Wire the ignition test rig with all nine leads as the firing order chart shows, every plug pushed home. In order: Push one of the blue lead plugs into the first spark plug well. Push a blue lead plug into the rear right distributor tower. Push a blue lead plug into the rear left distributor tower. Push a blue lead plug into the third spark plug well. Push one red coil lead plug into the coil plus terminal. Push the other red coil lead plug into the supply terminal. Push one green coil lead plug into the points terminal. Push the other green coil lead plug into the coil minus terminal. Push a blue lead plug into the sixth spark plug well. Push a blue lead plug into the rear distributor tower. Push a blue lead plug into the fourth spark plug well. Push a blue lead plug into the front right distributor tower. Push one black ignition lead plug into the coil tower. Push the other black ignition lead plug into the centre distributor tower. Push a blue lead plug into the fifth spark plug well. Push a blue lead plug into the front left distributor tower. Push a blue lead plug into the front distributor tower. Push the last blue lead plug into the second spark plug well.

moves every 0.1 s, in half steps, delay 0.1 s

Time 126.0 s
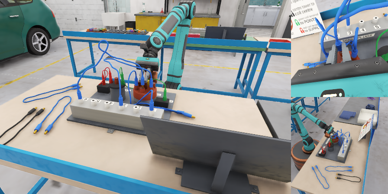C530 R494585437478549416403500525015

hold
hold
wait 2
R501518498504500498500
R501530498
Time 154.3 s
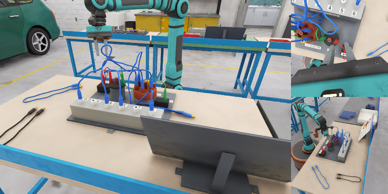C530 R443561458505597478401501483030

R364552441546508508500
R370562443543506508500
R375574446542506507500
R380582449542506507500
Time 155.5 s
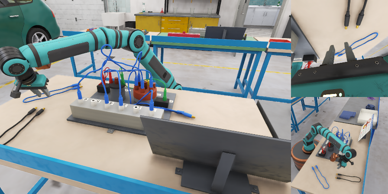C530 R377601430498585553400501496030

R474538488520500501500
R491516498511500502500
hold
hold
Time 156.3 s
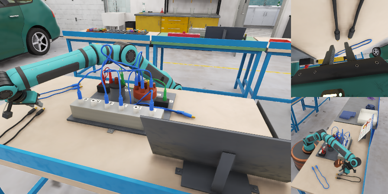C530 R369614427498576564400500497030

R502548501
R502530501
hold
R502500501
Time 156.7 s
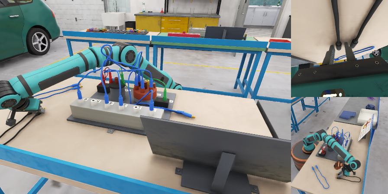C530 R369621427498576565400500497030

R504496501500500500470
hold
hold
R502496501
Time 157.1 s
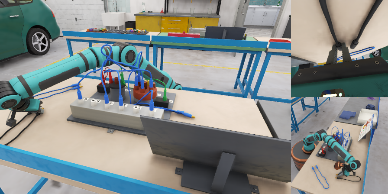C530 R369621427498576565400500497015

hold
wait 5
R504474501
R509452505497500500500
R527420515492500501500
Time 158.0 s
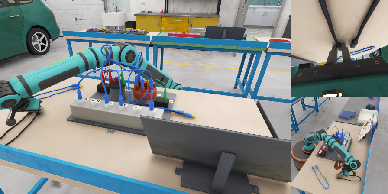C530 R369619427498576565400500497015

R548404530487502500500
R575398548479504500500
R594406560473504501500
R609422570469506500500
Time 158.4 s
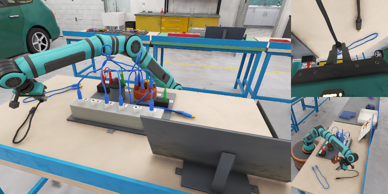C530 R378603433499582558400500498015

R616434571466506500500
R619444573464506498500
R622446573464506498500
R625448576464506498500
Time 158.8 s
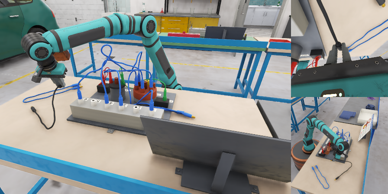C530 R401591447501593537400500502015

R625448576463506500500
R623446574462506501500
R625444573458506503500
R623442566452508504500
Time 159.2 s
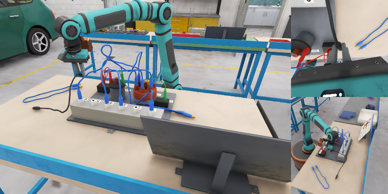C530 R420584458501598518400500506015

R622442560446510504500
R617440551439512503500
R611440540434512506500
R600440528430514508500
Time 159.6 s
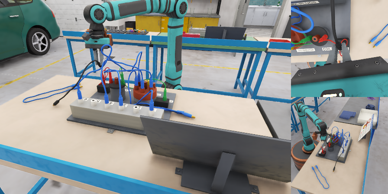C530 R441574468498599484401500512015

R589444516430514511500
R578460498429514512500
R568478482430514514500
R551516459440512514500
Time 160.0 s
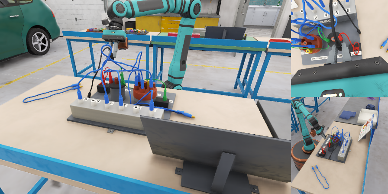C530 R458565469487579441402500522015

R530550441456510512500
R509568437474506506500
R497560448
R495536469
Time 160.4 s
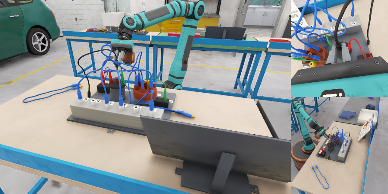C530 R462575459480564426404500527015

R496516486
hold
hold
hold
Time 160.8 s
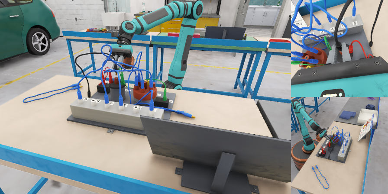C530 R461577458480564426404500526015

hold
hold
R499500502
hold
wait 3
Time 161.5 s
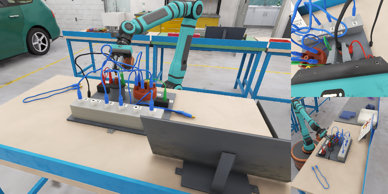C530 R461577457480564426404500526015

R502502501
R500508500498500499500
R500514500
R502516501
R502518501
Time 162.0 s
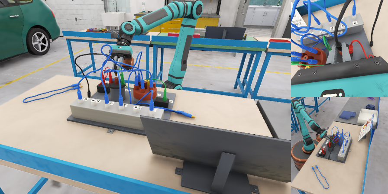C530 R461579457480564426404501526015

R503518503
R502512501
hold
hold
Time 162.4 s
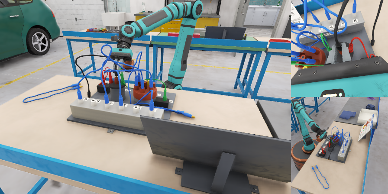C530 R461582457480564426404501526015

R502502501500500500500
R502504501
R500514500
R500526500504500498500
